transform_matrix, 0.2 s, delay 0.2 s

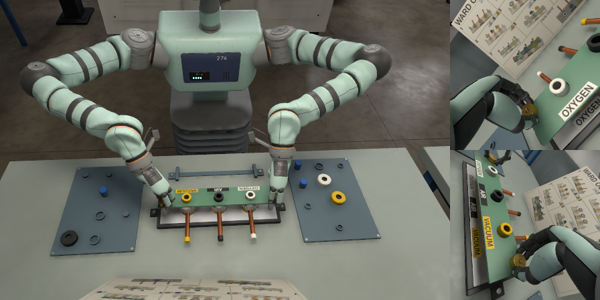R 550 -144 81, -1 -1 -100, 78 63 -1, 18, tips 11 23 104, 20 53 105, 6 54 105. L 552 144 77, 0 1 -100, -100 8 0, 17, tips 13 -25 104, 20 -54 105, 4 -56 105. Base. Camera 988 -31 771, -65 7 -75, 7 100 2
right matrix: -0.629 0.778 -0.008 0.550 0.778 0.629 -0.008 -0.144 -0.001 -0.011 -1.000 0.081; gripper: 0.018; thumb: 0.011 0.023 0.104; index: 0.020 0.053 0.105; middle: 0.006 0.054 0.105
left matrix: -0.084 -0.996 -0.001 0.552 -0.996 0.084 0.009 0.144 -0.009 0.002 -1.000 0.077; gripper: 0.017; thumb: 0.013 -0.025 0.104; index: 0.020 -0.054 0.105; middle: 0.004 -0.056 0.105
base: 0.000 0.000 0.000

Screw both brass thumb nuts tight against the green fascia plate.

right matrix: 0.149 0.989 -0.007 0.550 0.989 -0.149 -0.001 -0.142 -0.002 -0.007 -1.000 0.080; gripper: 0.003; thumb: 0.015 0.038 0.100; index: 0.019 0.046 0.103; middle: 0.005 0.046 0.102
left matrix: -0.793 -0.609 -0.002 0.552 -0.609 0.793 0.002 0.145 0.000 0.003 -1.000 0.078; gripper: 0.003; thumb: 0.014 -0.039 0.099; index: 0.019 -0.046 0.103; middle: 0.005 -0.050 0.103
